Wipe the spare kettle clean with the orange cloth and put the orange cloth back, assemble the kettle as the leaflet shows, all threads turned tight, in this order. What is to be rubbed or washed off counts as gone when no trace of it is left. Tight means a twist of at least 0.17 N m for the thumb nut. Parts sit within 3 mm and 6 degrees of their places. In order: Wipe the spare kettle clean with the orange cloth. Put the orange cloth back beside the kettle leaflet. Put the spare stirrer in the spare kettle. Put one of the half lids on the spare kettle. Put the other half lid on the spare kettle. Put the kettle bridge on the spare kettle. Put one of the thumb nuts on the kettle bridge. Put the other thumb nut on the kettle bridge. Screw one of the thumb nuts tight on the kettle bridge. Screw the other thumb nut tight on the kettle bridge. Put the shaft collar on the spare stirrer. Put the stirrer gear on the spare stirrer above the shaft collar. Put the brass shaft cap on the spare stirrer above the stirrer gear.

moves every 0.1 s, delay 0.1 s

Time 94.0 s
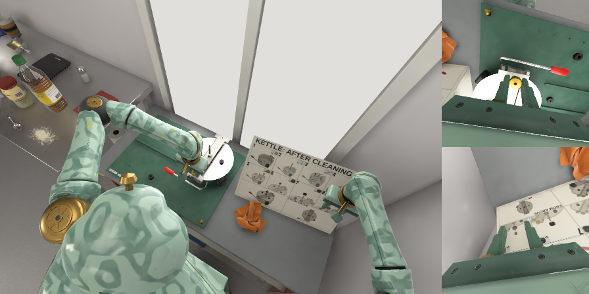C559 R600705307500600501413500550038e595654234 L477714345500600500414500551023e410636361

L500508499
L500506500
L499505500
hold
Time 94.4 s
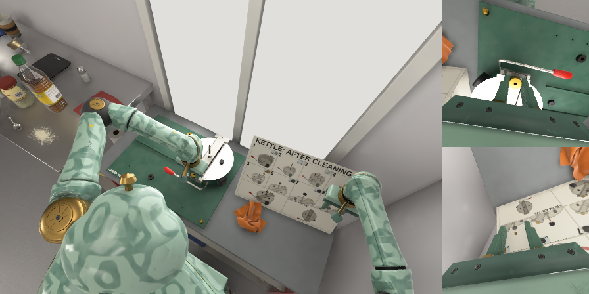C559 R600705306500600501413500550038e595654234 L477716345501600500414500551023e410637361

hold
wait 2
L499501500
L499498500
L499497500
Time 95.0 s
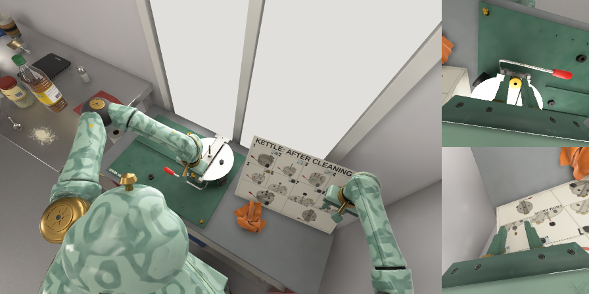C559 R600706307500600501413500550038e596654234 L477716345500600500414500551023e410637361

hold
hold
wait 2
L502501500
L504503500
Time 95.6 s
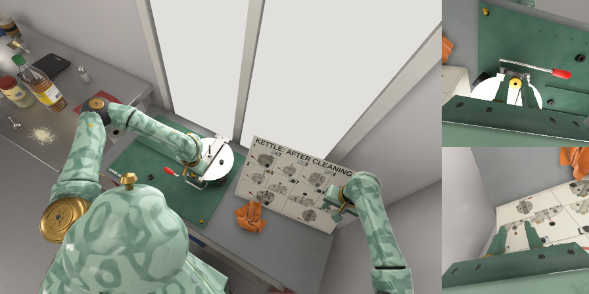C559 R600705307500600501413500550038e596654234 L477716345501600500414500551023e410637361

L503504500
L501505500
hold
hold
